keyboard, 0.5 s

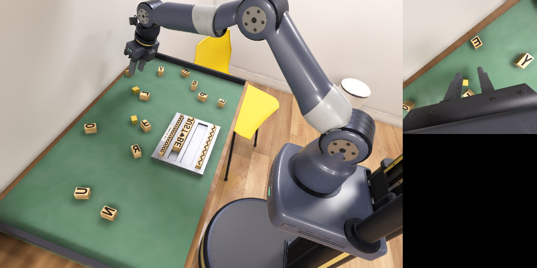R -152 545 782, -26 96 9, 58 7 81, 34. Base. Camera 627, 11 73 67, 99 -15 0

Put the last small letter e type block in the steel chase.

> a32 f22 w56 i5 q13 j2
